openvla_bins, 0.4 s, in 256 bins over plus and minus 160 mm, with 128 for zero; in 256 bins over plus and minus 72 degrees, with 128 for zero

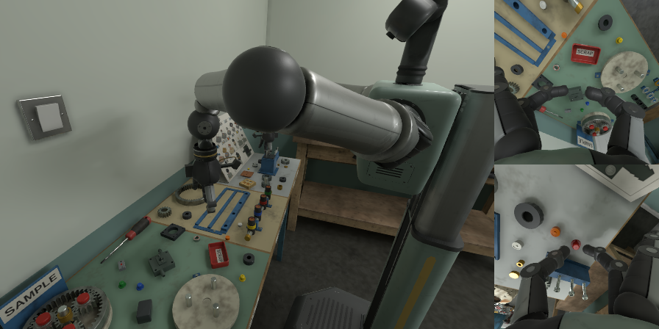R 123 -67 1411, -2 90 43, -20 -42 88, 19, tips 0 -20 144, 23 100 131, 0 17 146, -23 103 129. L -109 116 652, -2 91 40, 33 39 -86, 23, tips 0 22 129, 23 -103 129, 0 -20 131, -23 -101 131. Base. Camera 553, 3 -91 -42

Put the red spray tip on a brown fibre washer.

128 134 131 128 128 128 41 128 128 128 128 128 128 128 128 128 128 128 128 128 128 128 128 128 128 48 128 128 128 128 128 128 128 128 128 128 128 128 128 128 128
